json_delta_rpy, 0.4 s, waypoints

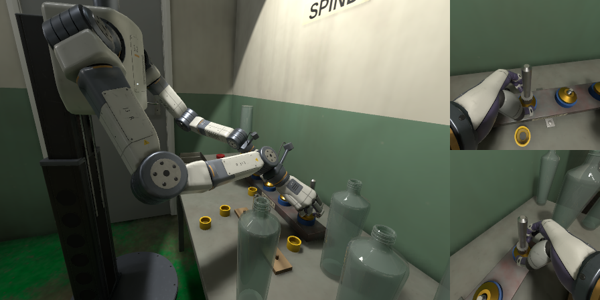R 670 -223 802, 48 28 -83, 50 -86 0, 40, tips 15 19 124, 24 75 126, 6 75 125, -10 40 64, -22 39 59. L 629 8 799, 19 -53 -83, -94 -34 1, 40, tips 15 -19 124, 23 -74 125, 6 -74 125, -10 -40 65, -21 -39 59. Base. Camera 304 -748 1166, 15 94 -30, 99 -15 4

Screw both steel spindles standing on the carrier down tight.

{"right": {"position": {"x": 0.6, "y": -1.7, "z": 1.4}, "rotation": {"roll": 0.3, "pitch": -0.5, "yaw": 21.7}, "thumb": {"thumb_x": -0.1, "thumb_y": -0.6, "thumb_z": -0.1}, "middle": {"middle_x": 0.0, "middle_y": 0.3, "middle_z": 0.0}, "ring": {"ring_x": 0.0, "ring_y": 0.0, "ring_z": 1.2}, "little": {"little_x": 1.0, "little_y": 0.0, "little_z": 0.9}}, "left": {"position": {"x": -1.0, "y": -0.5, "z": 0.4}, "rotation": {"roll": 0.1, "pitch": -0.1, "yaw": 22.4}, "thumb": {"thumb_x": -0.4, "thumb_y": 0.3, "thumb_z": 0.4}, "index": {"index_x": 0.0, "index_y": 0.1, "index_z": 0.0}, "middle": {"middle_x": 0.0, "middle_y": -0.1, "middle_z": -0.1}, "ring": {"ring_x": 0.0, "ring_y": -0.1, "ring_z": 1.2}, "little": {"little_x": 0.2, "little_y": 0.3, "little_z": 0.6}}}
